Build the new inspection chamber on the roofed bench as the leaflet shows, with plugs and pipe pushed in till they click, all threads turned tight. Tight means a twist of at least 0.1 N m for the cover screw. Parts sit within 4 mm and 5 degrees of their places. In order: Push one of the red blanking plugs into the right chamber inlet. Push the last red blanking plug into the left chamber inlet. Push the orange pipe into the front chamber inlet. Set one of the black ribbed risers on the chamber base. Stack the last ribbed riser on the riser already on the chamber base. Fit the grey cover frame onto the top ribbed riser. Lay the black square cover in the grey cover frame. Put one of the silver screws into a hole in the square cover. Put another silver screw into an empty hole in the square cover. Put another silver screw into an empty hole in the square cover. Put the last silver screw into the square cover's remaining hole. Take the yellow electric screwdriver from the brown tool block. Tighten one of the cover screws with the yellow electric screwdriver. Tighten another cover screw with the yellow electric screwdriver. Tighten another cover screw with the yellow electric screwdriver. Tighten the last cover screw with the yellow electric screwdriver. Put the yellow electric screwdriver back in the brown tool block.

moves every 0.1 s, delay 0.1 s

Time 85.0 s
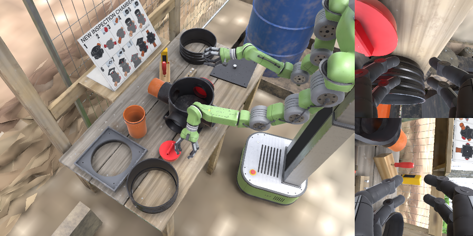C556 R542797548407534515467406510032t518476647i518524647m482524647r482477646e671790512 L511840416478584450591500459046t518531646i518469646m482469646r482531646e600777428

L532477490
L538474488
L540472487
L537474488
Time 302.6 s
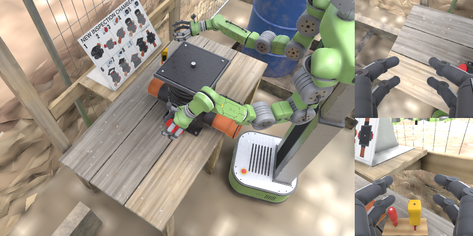C556 R498780585403523496496501600064t518460647i518540647m482540647r482460647e621761541 L491756403443582502518510598045t519530647i518469646m482469647r482531647e590748412

hold
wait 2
R500499499
hold
hold
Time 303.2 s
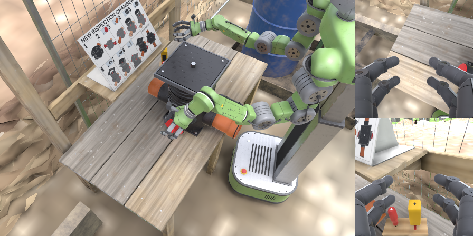C556 R498780585403523496496501600064t518460647i518540647m482540647r482460647e621761541 L491756403443582502518510598045t519530647i518469646m482469647r482531647e589748412

hold
R501501499 L501501500
R501505499e499499500 L501505500e498507500
R501511500e499510501 L502511500e499512500
R501517500e499520501 L501517499e499518500
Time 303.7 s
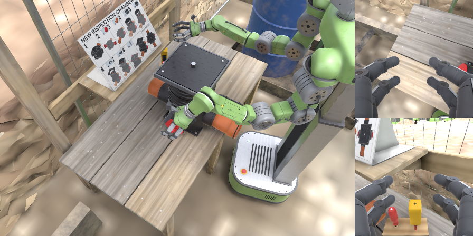C556 R498781585403523496496501600064t518460647i518540647m482540647r482460647e621761541 L491757403443582502518510598045t519530647i518469646m482469647r482531647e589749412

R501522500e499526501 L501522499e498523500
R501525500e499526501 L501526500e499527500
R501530500e499527501 L501530500e501529500
R501528500e499526501 L501528500e500527500
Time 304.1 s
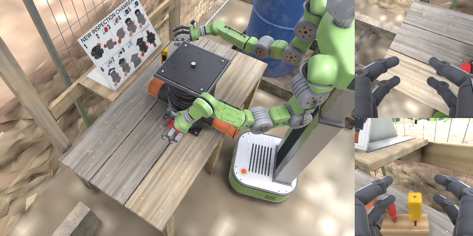C556 R498791585403523496496501600064t518460647i518540647m482540647r482460647e621770541 L491766403443582502518510598045t519530647i518469646m482469647r482531647e589758412

R501524500e499524501 L501524500e499524500
R501520500e499522501 L501522500e499523500
R501520499e499522500 L501521500e499522500
R501521499e499522500 L501521500e499522500
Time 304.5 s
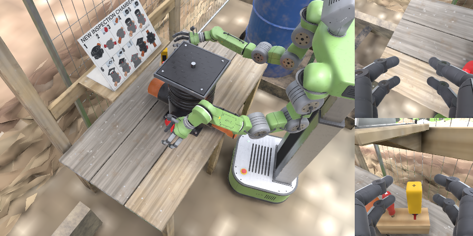C556 R498801585403523496496501600064t518460647i518540647m482540647r482460647e621781541 L491777403443582502518510598045t519530647i518469646m482469647r482531647e590769412

R501523500e499522501 L501522500e500522500
R501522500e499522501 L501522500e500522500
R501520500e499521501 L501521500e499522500
R501519500e499521501 L501520499e499521500
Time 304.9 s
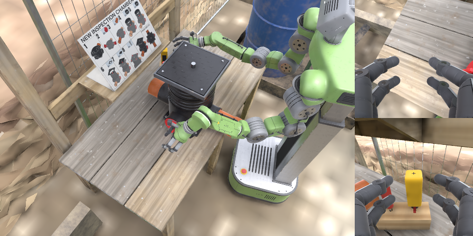C556 R498811585403523496496501600064t518460647i518540647m482540647r482460647e621790541 L491786403443582502518510598045t519530647i518469646m482469647r482531647e590778412

R501520500e499521501 L501520499e499521500
R501520500e499521501 L502520500e499522500
R501519499e499521500 L501519500e499521500
R501515499e499519500 L501515500e498518500
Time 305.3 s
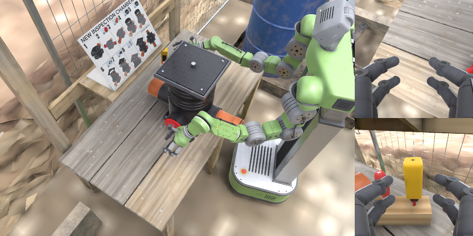C556 R498820585403523496496501600064t518460647i518540647m482540647r482460647e621799541 L491795403443582502518510598045t519530647i518469646m482469647r482531647e590787412

R501510500e499514500 L501510499e497513500
R501503500
L501500500
hold
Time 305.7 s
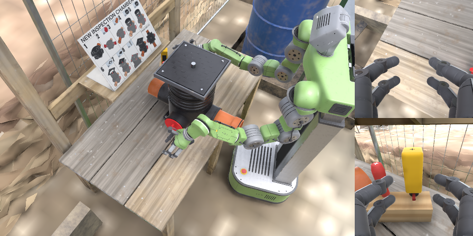C556 R498824585403523496496501600064t518460647i518540647m482540647r482460647e621805541 L491800403443582502518510598045t519530647i518469646m482469647r482531647e589793412

hold
hold
R493502499
R484504499
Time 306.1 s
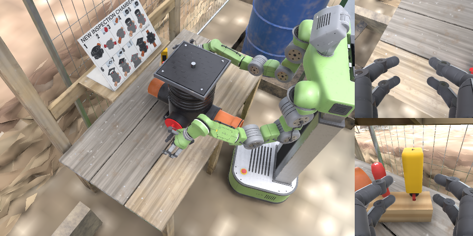C556 R498824585403523496496501600064t518460647i518540647m482540647r482460647e621805541 L491800403443582502518510598045t519530647i518469646m482469647r482531647e589792412

R479505499
R478505499
R478505498
R479504498
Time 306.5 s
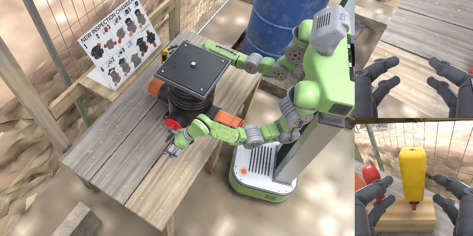C556 R489827584403523496496501600064t518460647i518540647m482540647r482460647e614803543 L491800403443582502518510598045t519530647i518469646m482469647r482531647e589792412

R482504498500501500500
R485503499
R492502499
hold
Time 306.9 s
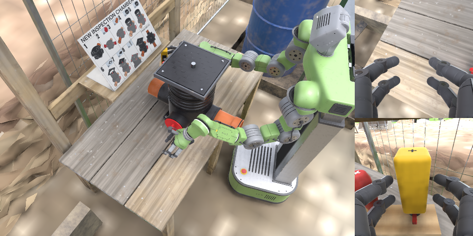C556 R481829584403523497497501600064t518460647i518540647m482540647r482460647e607800545 L491800403443582502518510598045t519530647i518469646m482469647r482531647e589792412

hold
Rt500503500i500497500m500497500r500503500
R501499500t500505500i500495500m500495500r500505500
Rt500505500
Rt500505500i500495500m500495500r500505500
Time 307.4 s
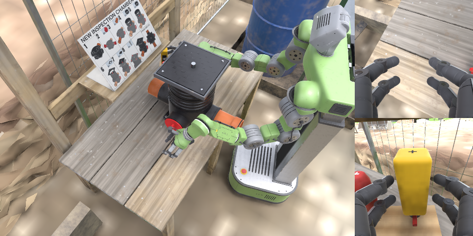C556 R481829584403523497497501600059t518463647i518538647m482538647r482462647e607800545 L491800403443582502518510598045t519530647i518469646m482469647r482531647e589792412

Rt500506500i500495500m500495500r500505500
Rt500506500i500495500m500495500r500505500
Rt500506500i500494500m500495500r500505500
Rt500506500i500494500m500494500r500505500
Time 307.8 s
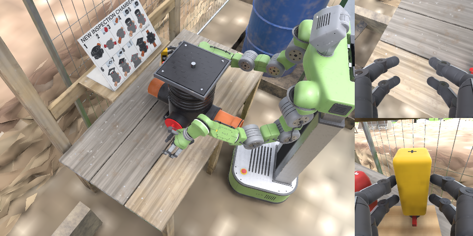C556 R481829584403523497497501600047t518470647i518532647m482532647r482467647e606800545 L491800403443582502518510598045t519530647i518469646m482469647r482531647e589792412

Rt500506500i500494500m500494500r500506500
Rt500501500i500494500m500494500r500506500
Ri500499499m500499499r500506499
Rt500511496i500487496m500487496r500512496
Rt500528489i500465485m500466485r500534485
